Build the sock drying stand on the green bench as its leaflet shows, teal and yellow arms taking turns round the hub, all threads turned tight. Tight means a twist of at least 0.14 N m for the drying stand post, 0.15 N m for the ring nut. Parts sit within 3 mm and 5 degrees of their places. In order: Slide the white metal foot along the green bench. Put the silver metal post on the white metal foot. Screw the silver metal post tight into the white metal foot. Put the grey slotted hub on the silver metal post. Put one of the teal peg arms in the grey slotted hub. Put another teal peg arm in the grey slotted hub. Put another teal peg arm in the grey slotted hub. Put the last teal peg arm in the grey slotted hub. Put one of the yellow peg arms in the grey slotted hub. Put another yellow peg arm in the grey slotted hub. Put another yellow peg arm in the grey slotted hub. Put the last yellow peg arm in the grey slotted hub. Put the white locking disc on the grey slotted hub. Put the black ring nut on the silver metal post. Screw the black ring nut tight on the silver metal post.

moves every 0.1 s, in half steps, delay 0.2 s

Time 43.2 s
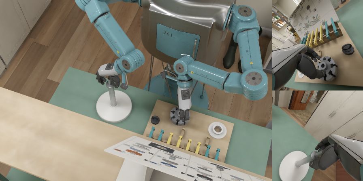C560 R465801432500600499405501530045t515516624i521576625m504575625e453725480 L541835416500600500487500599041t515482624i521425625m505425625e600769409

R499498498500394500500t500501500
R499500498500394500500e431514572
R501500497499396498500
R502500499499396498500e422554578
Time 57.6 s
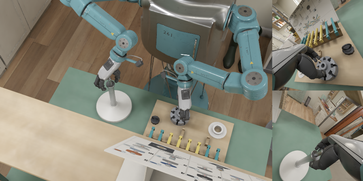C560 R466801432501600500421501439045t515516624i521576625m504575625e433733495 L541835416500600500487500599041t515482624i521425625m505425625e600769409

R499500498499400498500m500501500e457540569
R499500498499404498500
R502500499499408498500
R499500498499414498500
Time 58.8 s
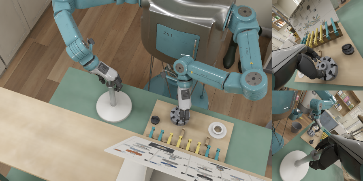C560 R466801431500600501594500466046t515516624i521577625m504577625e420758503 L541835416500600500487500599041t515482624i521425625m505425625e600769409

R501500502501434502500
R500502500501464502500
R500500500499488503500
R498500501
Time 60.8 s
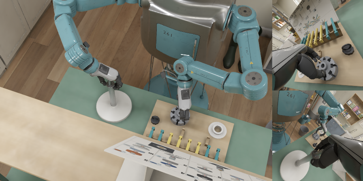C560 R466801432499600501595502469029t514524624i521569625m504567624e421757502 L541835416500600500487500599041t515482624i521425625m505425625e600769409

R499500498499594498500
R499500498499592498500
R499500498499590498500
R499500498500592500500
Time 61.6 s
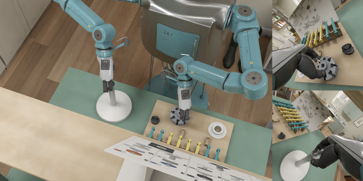C560 R466801432501600501484501401029t514524624i521569625m504567624e421746510 L541835416500600500487500599041t515482624i521425625m505425625e600769409

R497500497501546502500
R497500499501514502500
hold
hold
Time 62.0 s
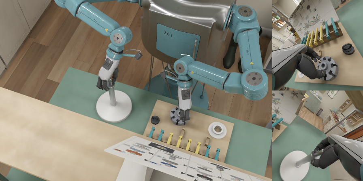C560 R466801432501600500433500426029t514524624i521568625m504567624e428740498 L541835416500600500487500599041t515482624i521425625m505425625e600769409

R497500499502544499500e526486467
R496500500502586499500
R497500499503604501500e564484425
R497500499503604501500e568476436
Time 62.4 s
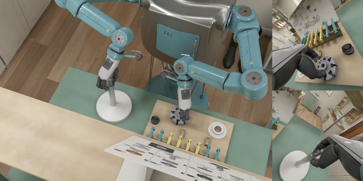C560 R466801432501600499424501435029t514524624i521568625m504567624e430739495 L541835416500600500487500599041t515482624i521425625m505425625e600769409

R496500501503590501500e566466454
R498500501501570502500e553472470
R498500501501540502500
hold
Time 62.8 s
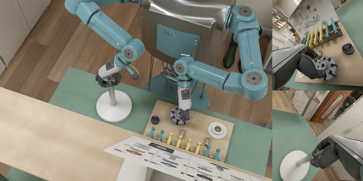C560 R466801432501600499400501500029t514524624i521568625m504567624e443733482 L541835416500600500487500599041t515482624i521425625m505425625e600769409

Rt505519495
hold
Rt504515497i500491498m500498500
R496500500502498499500t501505499i500497499m500499500
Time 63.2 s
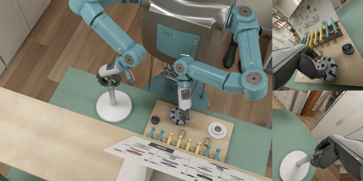C560 R466801432500600499402500518029t514524624i521568625m504567624e447732480 L541835416500600500487500599041t515482624i521425625m505425625e600769409

R496500500502496499500t499500500i500501500m500501500
R498500501502492499500t499499500m500502500
R498500501502486499500t500499500i500503500m500503500
R500500500502468499500t500499500i500503500m500503500
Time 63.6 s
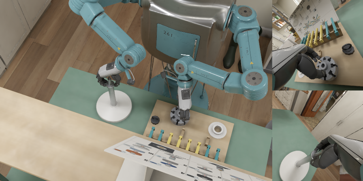C560 R466801432500600499401500516031t514522624i521568625m504567624e446732481 L541835416500600500487500599041t515482624i521425625m505425625e600769409

R500500500502446499500t500496499i500507500m500506500
R500500500500422500500t501495500i500506500m500507501e459494545
R500500500500404500500i500505500
R500500500500396500500t501499500e437510572
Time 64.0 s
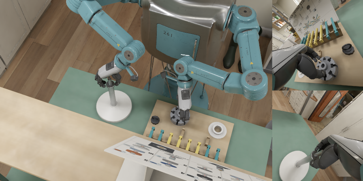C560 R466801432500600500400500492037t514519624i521572625m504571624e443732484 L541835416500600500487500599041t515482624i521425625m505425625e600769409

R499500498501396497500m500502500
R501500497501396497500m500501500
R502502499499396498500e444542578
R500500500499400498500
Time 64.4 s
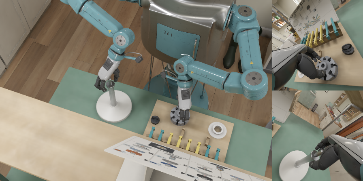C560 R466801431501600501439501421046t515516624i521577625m504577625e427736502 L541835416500600500487500599041t515482624i521425625m505425625e600769409

R500498500499404498500
R501500497499410498500e477532536
R501500497499414498500
R501500497499416498500e487542500
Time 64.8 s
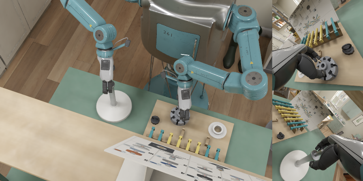C560 R466801432500600501499501400046t515516624i521577625m504577625e421742512 L541835416500600500487500599041t515482624i521425625m505425625e600769409

R499500498500412500500e487568481
R497502499500408500500
R500500500500402500500
R503498501500398500500
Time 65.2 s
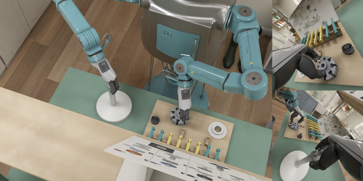C560 R466801431500600501559501419046t515516624i521577625m504577625e418752513 L541835416500600500487500599041t515482624i521425625m505425625e600769409

R503500501500396500500
R503502501500398500500
R503502501500412500500
R501502502500430500500
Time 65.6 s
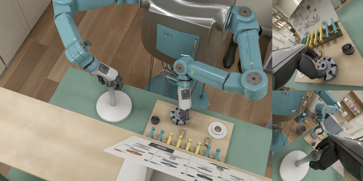C560 R466801432500600501598501480046t515516624i521577625m504577625e421759500 L541835416500600500487500599041t515482624i521425625m505425625e600769409

R500500500501460502500e523492470
R500500500
hold
hold
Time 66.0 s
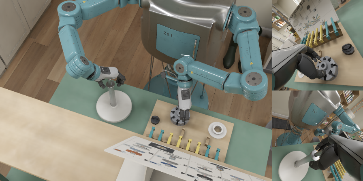C560 R467801432501600500595499530046t515516624i521577625m504577625e428760488 L541835416500600500487500599041t515482624i521425625m505425625e600769409

hold
hold
R500500500500502500500t501505500i500495500m500495500
R500500500500504500500t501511500i500489500m500489500
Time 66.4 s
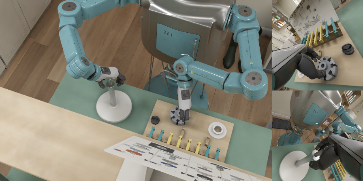C560 R467801432500600501595500530046t515516624i521577625m504577625e428759488 L541835416500600500487500599041t515482624i521425625m505425625e600769409

R500500500500506500500t500511500i500488500m500488500
R500500500500508500500t500501500i500499500m501500500
R500500500500510500500t501506499i500499499m500503500
R500500500500514500500t502514497i500494498m500501499
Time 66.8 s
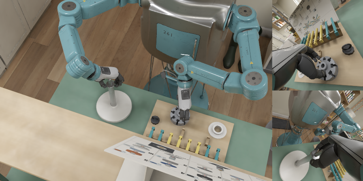C560 R467801432500600501596500527031t515522624i521569626m504567625e428759489 L541835416500600500487500599041t515482624i521425625m505425625e600769409

R500500500500532500500t502518495i500490497m500496498
R500500500500552500500
R502500499500570500500t502518496i499487497m500495499
R502498499498584501500t503518496e469490565
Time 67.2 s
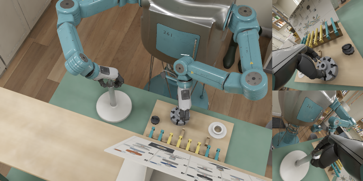C560 R466802431499600501600501509029t514524624i522569625m504568624e426760492 L541835416500600500487500599041t515482624i521425625m505425625e600769409

R502498499498590501500
R499500498499590498500
R499500498499590498500t504519495e484476555
R499500498499592498500
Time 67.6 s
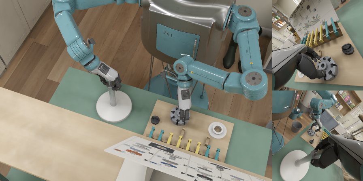C560 R466802431499600501587502450029t514524624i521568625m504567624e420758505 L541835416500600500487500599041t515482624i521425625m505425625e600769409

R499500498499592498500
R499500498499588498500
R499500498500576500500
R499500498500560500500
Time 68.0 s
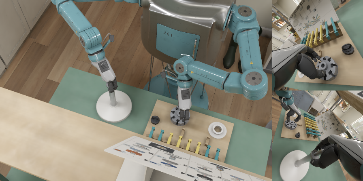C560 R466802431500600501537501407029t514524624i521568625m504567624e418753514 L541835416500600500487500599041t515482624i521425625m505425625e600769409

R501500497500534500500e507484489
R499500496500514500500
hold
hold
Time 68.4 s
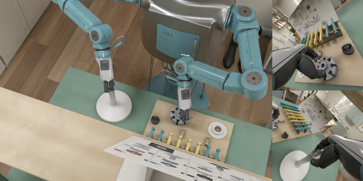C560 R466802432501600500503500400029t514524624i521568625m504567624e419749513 L541835416500600500487500599041t515482624i521425625m505425625e600769409

R501500497501498502500t503515497i499491498
R501500497501494502500t501505499i500497499m500499500
R501500497500492500500t500499500i500501500m500501500
R499500498502488499500t500499500i500501500m500502500
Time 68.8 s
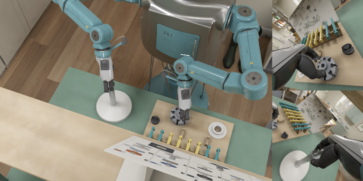C560 R466801432500600500503500400029t514524624i521568625m504567624e419749513 L541835416500600500487500599041t515482624i521425625m505425625e600769409

R499500498502474499500t500499500i500502500m500503500
R499500498500458500500t500499500i500503500m500503500
R499500498500452500500t500495500i500506500m500506500
R499500498500454500500t500494499i500506500m500507500
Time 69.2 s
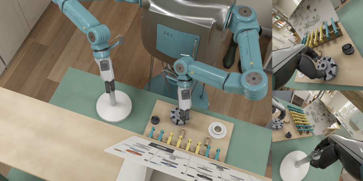C560 R466801431500600501518500402034t514521624i521570625m504569624e418750513 L541835416500600500487500599041t515482624i521425625m505425625e600769409

R500500500500470500500t501495500m500506501
Rt501499500m500504501
Ri500501500
hold
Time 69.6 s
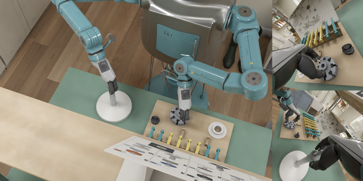C560 R466801431500600500543500410046t514515624i521576625m504576625e418753514 L541835416500600500487500599041t515482624i521425625m505425625e600769409

Rt500504500i500498500m500497500
R500502500500502500500t500509500i500492500m500491500
R500500500500504500500t500512500i500489500m500488500
R500500500500506500500t500501500i500499500m500499500
R500500500500506500500t501506498i500499499m500501499
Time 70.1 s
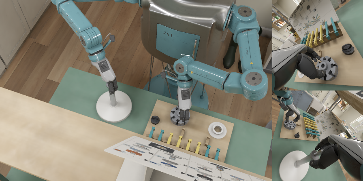C560 R466801431500600500542500409033t515522624i521570625m504570625e418753514 L541835416500600500487500599041t515482624i521425625m505425625e600769409

R499500498500508500500t502513496i499495498m500501498
R499500498500514500500t502519495i499490497m500496498
R501498497500530500500t502517496i500492498e505484496
R501498497500546500500t502518496i500490498m500496500
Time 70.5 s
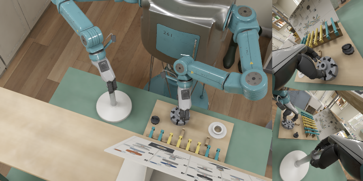C560 R466802431500600501537500407031t515523624i521569624m504570624e418753514 L541835416500600500487500599041t515482624i521425625m505425625e600769409

R501498497500562500500
R499500498500574500500
R499500498500580500500t504518496i499490498e520470461
R499500498501580502500
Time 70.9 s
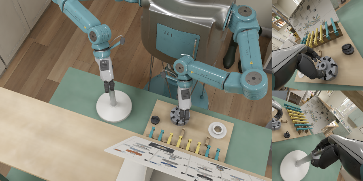C560 R466802432501600501501501400029t513524624i522569625m504567624e419750513 L541835416500600500487500599041t515482624i521425625m505425625e600769409

R499500498499570503500
R499500496498554501500
R499500496500532500500
hold
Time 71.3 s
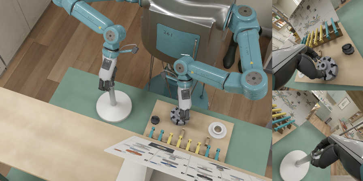C560 R466802432501600500451500413029t514524624i521569625m504567624e423744504 L541835416500600500487500599041t515482624i521425625m505425625e600769409

hold
hold
R499500496500518500500t505522493i499487496m501496498
R499500496500538500500t505524493e524484468
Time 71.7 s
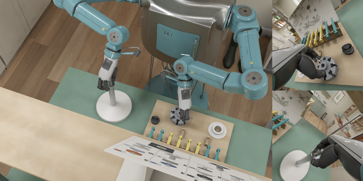C560 R466802432501600500443501418029t514524624i521569625m504567624e425743501 L541835416500600500487500599041t515482624i521425625m505425625e600769409

R499500496501546502500t505526492i499484496m500494498
R499500498501548502500
R497500499500548500500
R497500497500546500500
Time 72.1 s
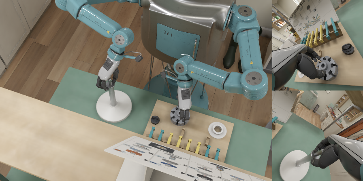C560 R466802432501600500424501435028t514524624i521568625m504566624e429741496 L541835416500600500487500599041t515482624i521425625m505425625e600769409

R497500499501546502500
R497500499501544502500e528490471
R497500499500542500500e530482476
R497500499500536500500t508526492e528476483
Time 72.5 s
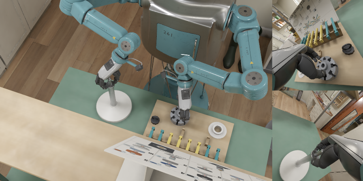C560 R466802432501600500407501464028t512524624i521568625m504566624e434740488 L541835416500600500487500599041t515482624i521425625m505425625e600769409

R497500499501524502500
hold
Rt511527492
hold
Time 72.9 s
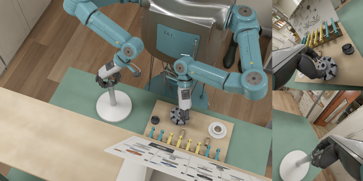C560 R466802432500600500401500483028t511524624i521567625m504566624e439736484 L541835416500600500487500599041t515482624i521425625m505425625e600769409

Rt508520495i499489497m500495499
Rt503507499i500496499m500498500
Rt499500500i500501500m500501500
Rt500499500m500502500
Rt500499500i500502500m500503500
Rt501499500i500503500m500503500
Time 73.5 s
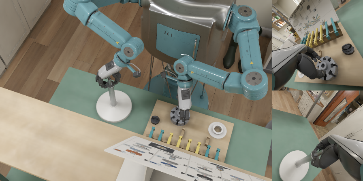C560 R466801432500600500401500484030t511523624i522568625m503566625e439736484 L541835416500600500487500599041t515482624i521425625m505425625e600769409

Rt502495500i500506500m500506500
R500500500t504495499i500506500m500506500
Rt505495500m501506501
Rt503499500
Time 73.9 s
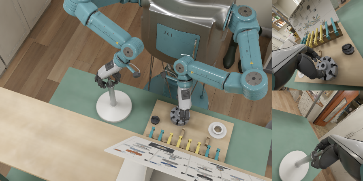C560 R466801432500600500401500484036t510520624i522571625m503570624e439736484 L541835416500600500487500599041t515482624i521425625m505425625e600769409

hold
hold
R500468500e504476511 L500512500
R498436501t500501500e515450522 L500522500500502500500
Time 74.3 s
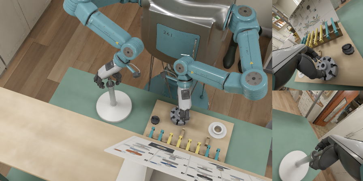C560 R466801432500600500401500484044t515516624i522576625m504576625e439736484 L541835416500600500487500599041t515482624i521425625m505425625e600769409

R495418504500498500500e511444534 L501524502
R492420507500496500500e505454537 L501522502
R491448505e503470526
R496482501500498500500 L500504500
